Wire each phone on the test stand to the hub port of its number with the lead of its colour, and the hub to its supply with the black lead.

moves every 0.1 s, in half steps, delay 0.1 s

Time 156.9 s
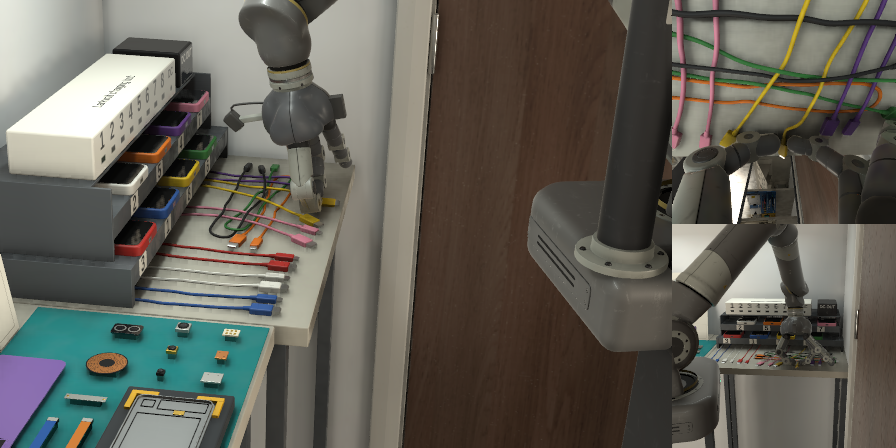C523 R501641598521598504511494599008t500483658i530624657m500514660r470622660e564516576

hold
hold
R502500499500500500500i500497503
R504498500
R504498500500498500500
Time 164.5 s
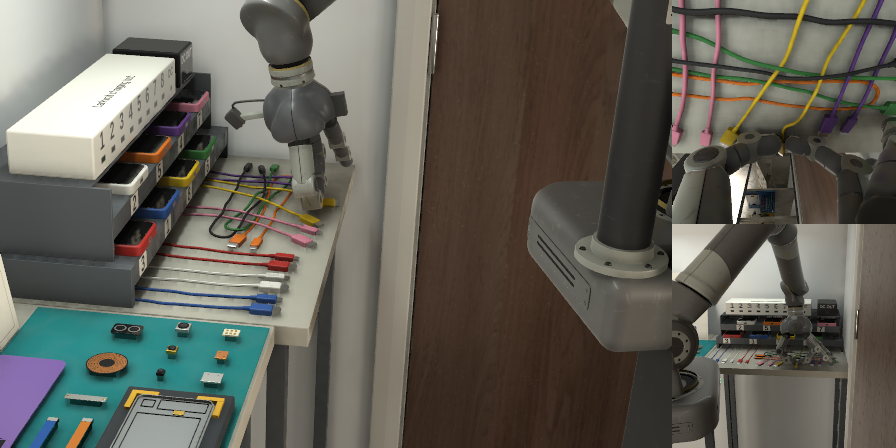C523 R502640598521598504510494599004t500485657i530623658m500512659r470619662e565515575

R502506499t500502500r500499501
R502506499i500492506r500498502
Ri500492506r500499501
Ri500492505m500495498r500497502
Ri500492505r500496503
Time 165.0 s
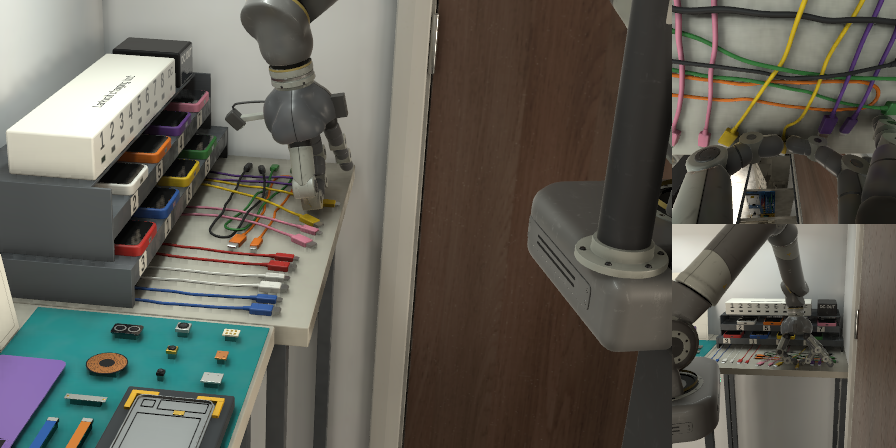C523 R502641598521598504510494599001t500487655i530614665m500512659r470616665e564515575

R501504497497500499500i500492505
Ri500493505m500498499r500497502
Ri500494504m500499500r500501499
Rt500499501i500497502r500503497
Ri500499501r500504497
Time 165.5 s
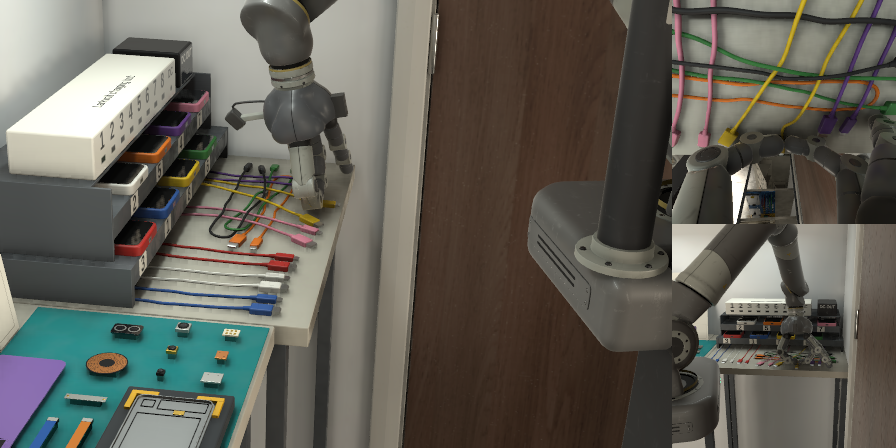C523 R502641598521598504510494599000t500488656i530612667m500511659r470612667e564515575

R501504497497500499500t500498502i500502499m500501500r500505496
Rt500497502i500507495m500502500r500508494
R502504499500500500500i500511491m500502500r500509492
R502502499502500499500
R502502499503498498500t500496503m500501501r500503497
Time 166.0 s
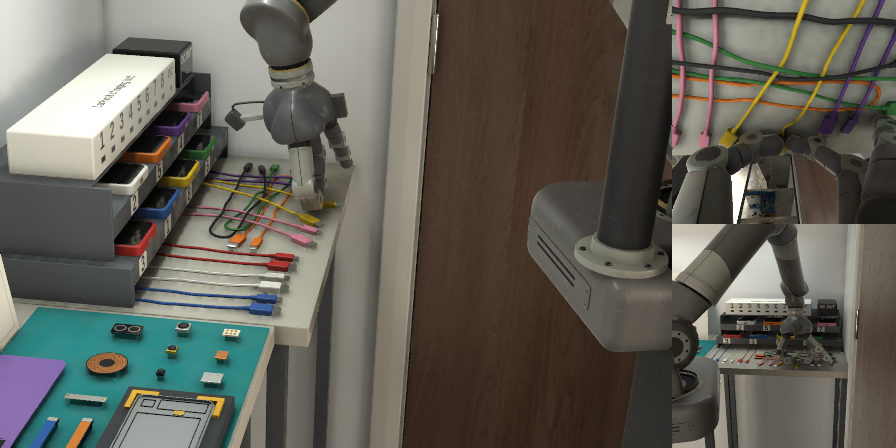C523 R502641598521598504511493599002t500487656i530620661m500512660r470622660e564515575

R502502499504498500500t500496503r500505496
Rt500496503i500501499r500505496
Rt500496503r500504496
Rt500496503r500501499
Rr500501499
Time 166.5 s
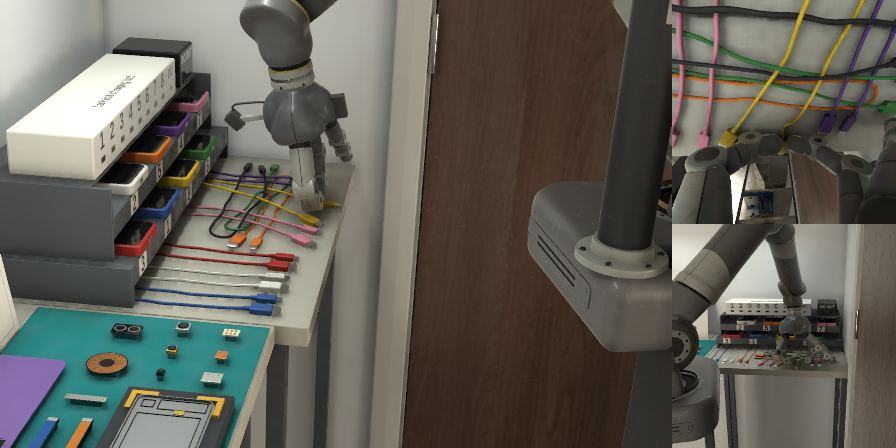C523 R502641598521597507510491599005t500486657i530624657m500513660r470623658e564514574

Rt500496504r500503497
Rr500503497
Rt500496504
R502504499502500499500
Rt500495504
